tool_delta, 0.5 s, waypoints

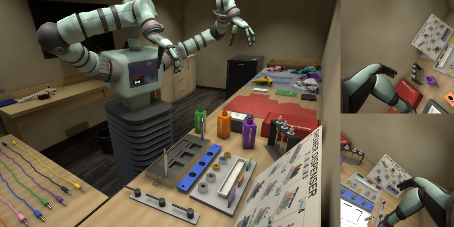R -17 121 664, 0 100 0, 66 0 -75, 81, tips 13 -10 103, 20 89 104, 5 90 105. L 310 83 936, 0 100 0, -66 0 75, 81, tips 13 10 103, 18 -89 104, 3 -90 105. Base. Camera 544, -2 40 92, 100 6 0

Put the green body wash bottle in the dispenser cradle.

R501501500500500500500t500500500i500500500m500500500 L499499500500501500500 B468586491
